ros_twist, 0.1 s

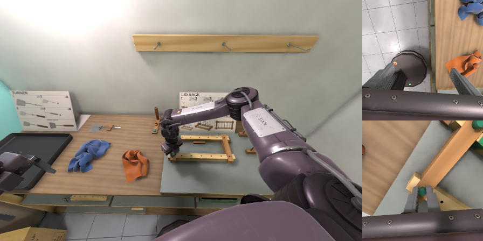R 490 -134 69, -1 0 -100, 28 -96 0, 14. L 398 327 326, 0 0 -100, 84 -54 0, 110. Base. Camera 131 -31 719, 65 -28 -70, -39 -92 0

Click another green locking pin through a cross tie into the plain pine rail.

right_twist: {linear: {x: 0.000, y: 0.000, z: 0.000}, angular: {x: 0.00, y: 0.00, z: 0.00}}
right_gripper: {position: 0.032}
left_twist: {linear: {x: 0.000, y: 0.000, z: 0.000}, angular: {x: 0.00, y: 0.00, z: 0.00}}
left_gripper: {position: 0.110}
cmd_vel: {linear: {x: 0.000, y: 0.000}, angular: {z: 0.00}}
